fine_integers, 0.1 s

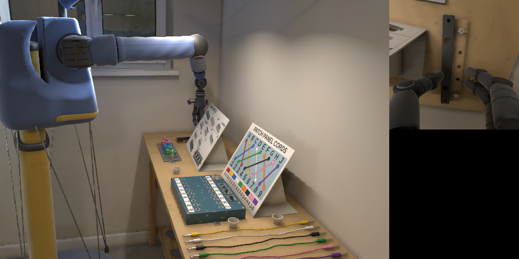R 850 75 967, -2 -1 -100, 16 99 -1, 46, tips 0 -35 177, 15 34 178, -15 34 178. Base. Camera -225 -1920 1566, 45 85 -27, 89 -46 2
85045,7468,96732,-2532,-31152,115,4626,0,-3508,17659,1517,3353,17814,-1517,3384,17838,0,0,0

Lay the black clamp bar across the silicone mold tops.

87095,5669,94607,-2534,-31274,75,4639,0,-3518,17655,1517,3367,17810,-1517,3413,17831,0,-1,3
